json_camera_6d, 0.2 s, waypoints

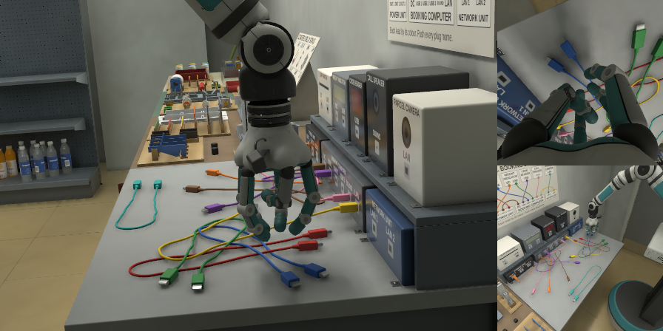R 40 87 975, 7 97 22, -39 -18 90, 30, tips 0 28 100, 23 -8 147, 12 16 147, -12 17 147, -23 -7 147. Base. Camera 379, -7 -97 -23
{"arm": {"position": [0.040, 0.087, 0.975], "rotation": [-0.919, 0.153, -0.364, -0.388, -0.180, 0.904], "gripper": 0.030, "thumb": [0.000, 0.028, 0.100], "index": [0.023, -0.008, 0.147], "middle": [0.012, 0.016, 0.147], "ring": [-0.012, 0.017, 0.147], "little": [-0.023, -0.007, 0.147]}, "base": [0.000, 0.000, 0.000]}

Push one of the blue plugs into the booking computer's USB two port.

{"arm": {"position": [0.047, 0.116, 0.951], "rotation": [-0.935, 0.144, -0.324, -0.347, -0.185, 0.919], "gripper": 0.030, "thumb": [0.000, 0.028, 0.100], "index": [0.023, -0.007, 0.147], "middle": [0.012, 0.016, 0.147], "ring": [-0.012, 0.017, 0.147], "little": [-0.022, -0.007, 0.147]}, "base": [0.000, 0.000, 0.000]}
